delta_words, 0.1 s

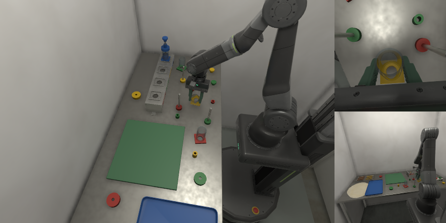R 133 738 663, -4 98 -17, -94 2 35, 43. Base. Camera 824, -2 78 62, 100 2 0

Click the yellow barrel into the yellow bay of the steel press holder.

R right 1 away 4 tipnear 14 tipleft 5 close 10 B500500500
